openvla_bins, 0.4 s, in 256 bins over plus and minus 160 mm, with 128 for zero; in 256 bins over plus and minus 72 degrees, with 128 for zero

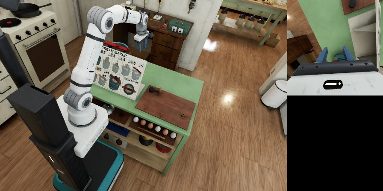R -10 -351 1244, 2 58 81, -61 65 -45, 50. Base. Camera 1751, 11 -67 -73

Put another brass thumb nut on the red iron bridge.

177 179 97 131 120 107 117 128 128 128
